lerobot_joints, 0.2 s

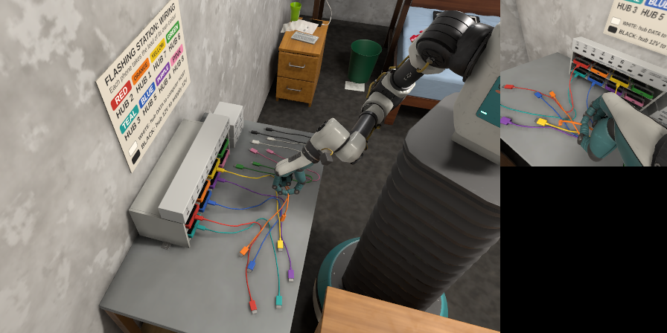R joints -29 23 126 -7 -62 77, 333 -333 901, 29 24 -93, 64 -77 0, 0, tips 17 41 105, 20 49 107, 7 45 63, -10 43 56, -22 42 51. Torso joints 438. Base. Camera 846 45 1768, -45 -47 -76, -72 69 0
{"j1.pos": -28.5, "j2.pos": 23.4, "j3.pos": 126.1, "j4.pos": -7.0, "j5.pos": -62.0, "j6.pos": 76.9, "grip.pos": 0, "thumb_x.pos": 16.6, "thumb_y.pos": 40.9, "thumb_z.pos": 105.0, "index_x.pos": 19.6, "index_y.pos": 48.9, "index_z.pos": 107.1, "middle_x.pos": 6.9, "middle_y.pos": 44.6, "middle_z.pos": 62.7, "ring_x.pos": -10.0, "ring_y.pos": 43.0, "ring_z.pos": 55.9, "little_x.pos": -21.8, "little_y.pos": 41.9, "little_z.pos": 50.9, "t1.pos": 438.1, "forward.pos": 0.0, "left.pos": 0.0, "turn_left.pos": 0.0}

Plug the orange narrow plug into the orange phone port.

{"j1.pos": -26.6, "j2.pos": 15.1, "j3.pos": 124.5, "j4.pos": -7.8, "j5.pos": -59.9, "j6.pos": 66.0, "grip.pos": 0, "thumb_x.pos": 20.5, "thumb_y.pos": 58.5, "thumb_z.pos": 93.2, "index_x.pos": 23.3, "index_y.pos": 32.1, "index_z.pos": 93.5, "middle_x.pos": 6.9, "middle_y.pos": 44.3, "middle_z.pos": 63.4, "ring_x.pos": -10.1, "ring_y.pos": 43.2, "ring_z.pos": 55.7, "little_x.pos": -21.4, "little_y.pos": 41.9, "little_z.pos": 50.8, "t1.pos": 438.0, "forward.pos": 0.0, "left.pos": 0.1, "turn_left.pos": 0.0}
